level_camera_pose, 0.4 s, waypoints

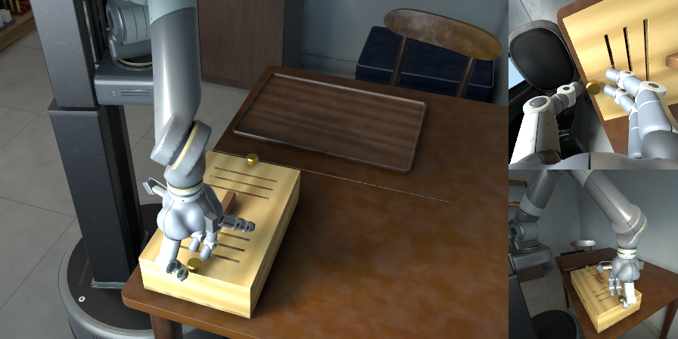R -107 811 706, 1 100 1, 65 -1 76, 39, tips 0 -32 176, 30 30 178, 0 30 178, -30 125 157. Base. Camera 936, 0 64 77, 100 -1 0
R473703426501600501565499576039t500500500i500500500m500500500r500500500 B500500500

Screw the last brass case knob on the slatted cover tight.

R473704427500600502527498596039t500499500m500501500r500499500
